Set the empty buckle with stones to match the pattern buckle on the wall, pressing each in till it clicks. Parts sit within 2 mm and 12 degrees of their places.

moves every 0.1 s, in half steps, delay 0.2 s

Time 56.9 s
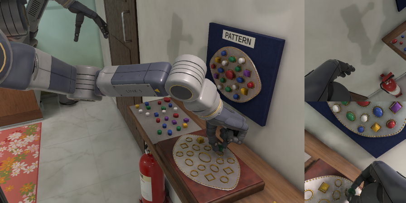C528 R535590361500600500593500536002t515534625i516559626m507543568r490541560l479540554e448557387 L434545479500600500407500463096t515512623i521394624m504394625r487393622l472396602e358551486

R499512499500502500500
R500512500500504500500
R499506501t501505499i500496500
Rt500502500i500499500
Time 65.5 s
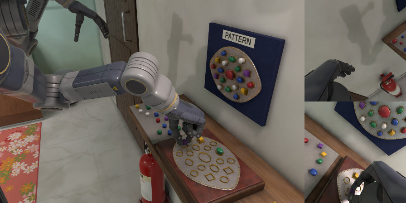C528 R514590368500600500593500536001t515536625i516559626m506545565r490541558l479541552e424563387 L434545479500600500407500463096t515512623i521394624m504394625r487393622l472396602e358551486

R499510501
R497508500t501507498i501493497r500501500
R497506500t500502499i500498499
Rt500499500i500501500r500499500
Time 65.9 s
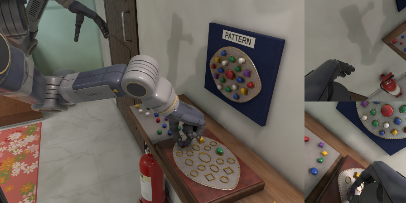C528 R514592368500600500593500537001t515535625i516559626m506545565r490541558l479541552e424564387 L434545479500600500407500463096t515512623i521394624m504394625r487393622l472396602e358551486

Rt500498500i500502500r500499500
Rt500497500i499504500
Rt500496500i499505500
Rt500495500i499506500m500498503r500500503l500498502
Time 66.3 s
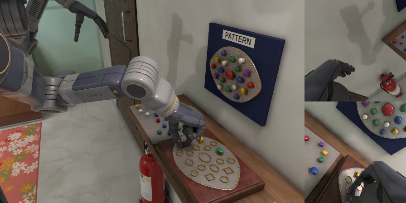C528 R514592368500600500593500537004t515533625i516560626m506545564r490541558l479541552e423564386 L434545479500600500407500463096t515512623i521394624m504394625r487393622l472396602e358551486

Rm500498504r500500504l501498503
Rt501499500m500498505r500499504l500499505
Ri500501500m500501506r500499503l500500504
Ri500499500r500499503l500500503
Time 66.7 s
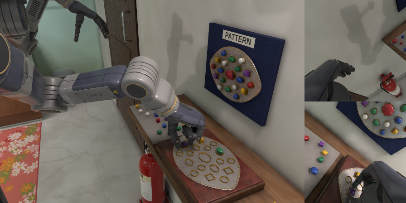C528 R514593368500600500593500537010t515529625i515565626m506543567r490540560l479539554e423564386 L434545479500600500407500463096t515512623i521394624m504394625r487393622l472396602e358551486

Rm500501504
Rt500501499r500500502l500500501
Ri500498499l500500501
Rt500501500r500501501
R497498500r500501501
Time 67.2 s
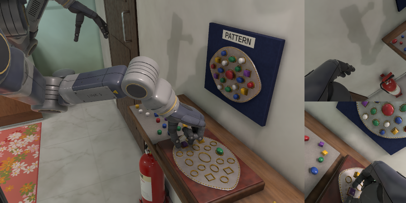C528 R514593368500600500593500537009t515530624i515565626m507543574r490539565l478539559e423564386 L434545479500600500407500463096t515512623i521394624m504394625r487393622l472396602e358551486

R497486500i500499500
R496476502
R489478498497500506500
R478484494496498513500
R481492494495500512500
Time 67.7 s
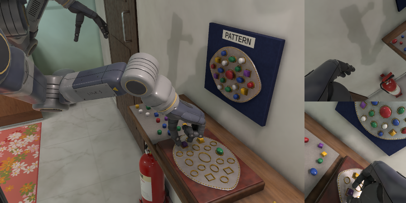C528 R514590368500600500593500537008t515530625i515563625m507543574r490540566l478539559e424563387 L434545479500600500407500463096t515512623i521394624m504394625r487393622l472396602e358551486

R487500496496500507500
R493504499
R497508500
R499514501
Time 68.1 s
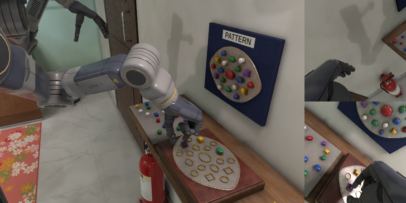C528 R510588367493600497593508537008t515530625i515563625m507543574r490540566l478539559e427561388 L434545479500600500407500463096t515512623i521394624m504394625r487393622l472396602e358551486

R497518500
R496524499i500502501
R496530499i499504502e500504497
R496536499
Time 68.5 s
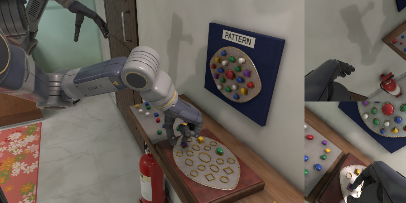C528 R511589367494600497593507537006t515530625i516560624m507543574r490540566l478539559e426562388 L433545479500600500407500463096t515512623i521394624m504394625r487393622l472396602e358551486

R493538499i499508503
Ri498510504
Ri498512504
Ri498514505
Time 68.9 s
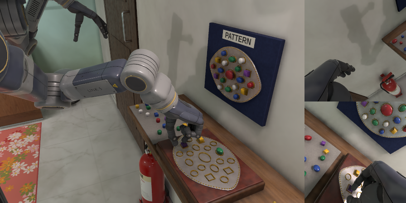C528 R512590367496600498593504537004t515530625i516556623m507543574r490540566l478539559e426562388 L433545479500600500407500463096t515512623i521394624m504394625r487393622l472396602e358551486

Ri498516505
R489534498i497517505
R489516498i497519504
R490496502t500499500i497520504
R490488518i498519502
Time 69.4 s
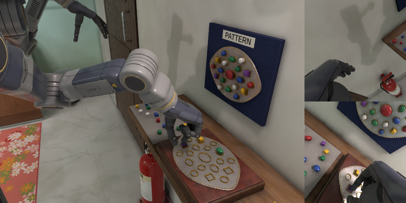C528 R511589367495600498593505537005t515530625i516558625m507543574r490540566l478539559e426562388 L433545479500600500407500463096t515512623i521394624m504394625r487393622l472396602e358551486

R485484538i499509500
R475484558i501492498
R470490572500498497500i501488498e451486504
R469494588501498496500
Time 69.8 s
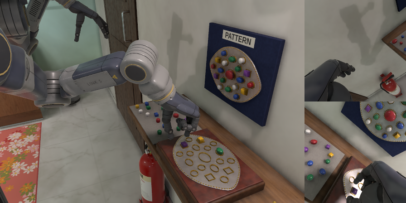C528 R509587371492600497592508537015t515530625i514576628m507543574r490540566l478539559e424561389 L434545479500600500407500464096t515512623i521394624m504394625r487393622l472396602e358551486

R467496597
R466498601501498499500
R466500601503498497500e459488495
R466502601e464488498
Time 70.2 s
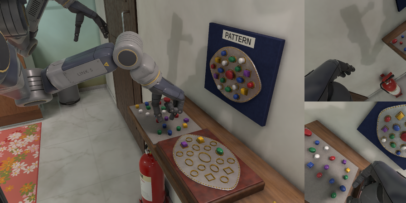C528 R503586389494600497592506538010t515529625i515565626m507543574r490540566l478539559e411559389 L434545479500600500407500463096t515512623i521394624m504394625r487393622l472396602e358551486

R463504601500498497500e473490497
R464506600501498496500e480490498
R464508600e486490501
R467512597503498497500e495492503
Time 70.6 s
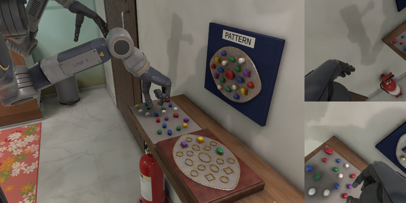C528 R495586414496600498592504540009t515529625i515565626m507543574r490540566l478539559e402557387 L434545479500600500407500463096t515512623i521394624m504394625r487393622l472396602e358551486

R471516587
R476524569501498496500
R481530548
R487530526
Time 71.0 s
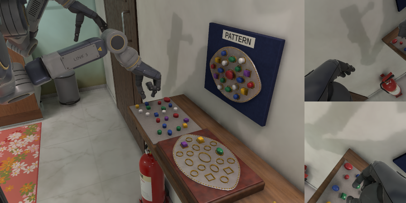C528 R489589433498600499591502540009t515529625i515565626m507543574r490540566l478539559e399555387 L434545479500600500407500464096t515512623i521394624m504394625r487393622l472396602e358551486

R493524510501500499500
R496516502
hold
hold
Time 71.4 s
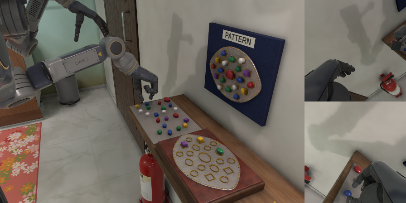C528 R487595439500600500591500541009t515529625i515565626m507543574r490540566l478539559e399557386 L434545479500600500407500464096t515512623i521394624m504394625r487393622l472396602e358551486

hold
R500512500
R501522501501498499500
R500522500
R499516501
